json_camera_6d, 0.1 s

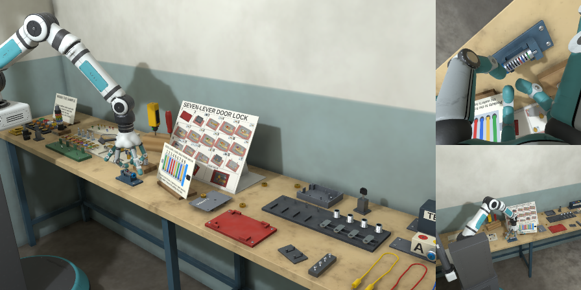R -345 84 1759, 5 94 35, 68 -28 67, 21, tips 0 -18 133, 112 -37 129, 11 15 133, -11 15 132, -113 -36 129. Base. Camera 750, -5 -94 -35
{"arm": {"position": [-0.345, 0.084, 1.759], "rotation": [-0.728, -0.205, 0.654, 0.684, -0.281, 0.673], "gripper": 0.021, "thumb": [0.000, -0.018, 0.133], "index": [0.112, -0.037, 0.129], "middle": [0.011, 0.015, 0.133], "ring": [-0.011, 0.015, 0.132], "little": [-0.113, -0.036, 0.129]}, "base": [0.000, 0.000, 0.000]}

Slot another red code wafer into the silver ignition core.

{"arm": {"position": [-0.349, 0.072, 1.764], "rotation": [-0.728, -0.206, 0.654, 0.684, -0.282, 0.673], "gripper": 0.021, "thumb": [0.000, -0.018, 0.133], "index": [0.112, -0.037, 0.129], "middle": [0.011, 0.015, 0.133], "ring": [-0.011, 0.015, 0.132], "little": [-0.113, -0.036, 0.129]}, "base": [0.000, 0.000, 0.000]}
